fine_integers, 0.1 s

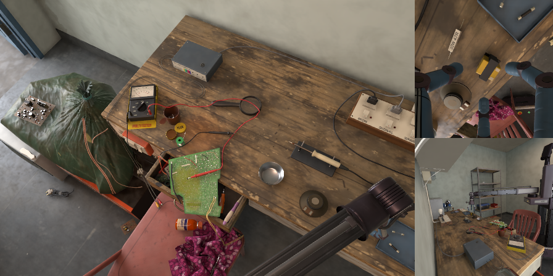R 1014 311 89, 9 3 -100, -62 -78 -8, 70, tips 0 -42 146, 37 21 147, -37 22 146. Camera 631 169 1059, 2 47 -88, 97 -22 -10
101431,31109,8930,-29135,10124,-1141,6963,0,-4224,14648,3747,2136,14655,-3726,2162,14647

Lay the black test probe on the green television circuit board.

101430,31112,11049,-29160,10132,-1085,7006,0,-4160,14623,3761,2188,14647,-3710,2166,14654
